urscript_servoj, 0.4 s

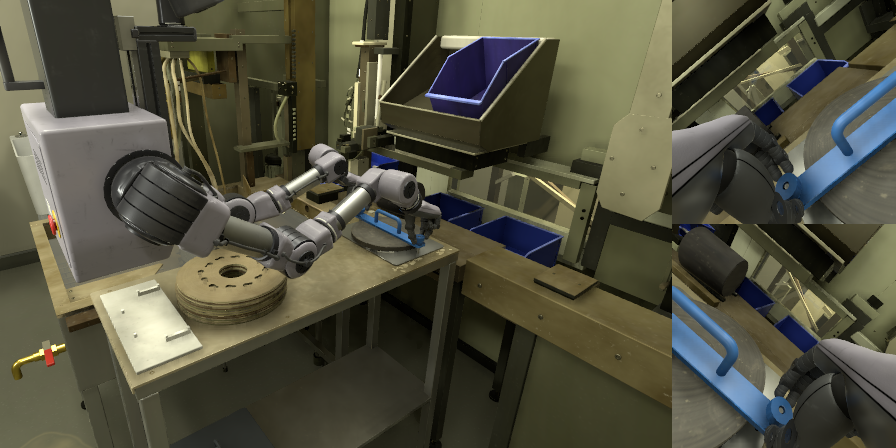R joints 48 -15 64 -12 -68 0, 735 -130 58, 13 -1 -99, 99 11 13, 28, tips 15 24 123, 22 68 125, 5 66 125, -11 40 64, -27 37 57. L joints 49 -15 64 -13 -68 3, 737 125 60, 13 -1 -99, -99 8 -13, 28, tips 16 -26 124, 22 -68 125, 5 -69 125, -11 -40 61, -27 -38 55. Torso joints 419. Base. Camera -131 -846 578, 57 72 -41, 79 -61 2
servoj([0.8426, -0.2608, 1.1192, -0.2168, -1.1926, 0.0073]) # right
rq_move(181) # right
set_thumb([0.015, 0.024, 0.123]) # right
set_index([0.022, 0.068, 0.125]) # right
set_middle([0.005, 0.066, 0.125]) # right
set_ring([-0.011, 0.040, 0.064]) # right
set_little([-0.027, 0.037, 0.057]) # right
servoj([0.8478, -0.2678, 1.1096, -0.2280, -1.1882, 0.0455]) # left
rq_move(181) # left
set_thumb([0.016, -0.026, 0.124]) # left
set_index([0.022, -0.068, 0.125]) # left
set_middle([0.005, -0.069, 0.125]) # left
set_ring([-0.011, -0.040, 0.061]) # left
set_little([-0.027, -0.038, 0.055]) # left
set_torso([0.419])
set_base([0.000, 0.000, 0.0000])

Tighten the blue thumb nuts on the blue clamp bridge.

servoj([0.9933, -0.1070, 0.9687, 0.3976, -1.3761, -0.8211]) # right
rq_move(190) # right
set_thumb([0.015, 0.026, 0.124]) # right
set_index([0.022, 0.064, 0.125]) # right
set_middle([0.005, 0.067, 0.125]) # right
set_ring([-0.011, 0.040, 0.067]) # right
set_little([-0.027, 0.037, 0.059]) # right
servoj([0.9403, -0.3606, 0.7991, -0.7871, -1.2683, 1.0198]) # left
rq_move(183) # left
set_thumb([0.015, -0.026, 0.124]) # left
set_index([0.022, -0.069, 0.125]) # left
set_middle([0.005, -0.065, 0.125]) # left
set_ring([-0.011, -0.040, 0.066]) # left
set_little([-0.027, -0.038, 0.059]) # left
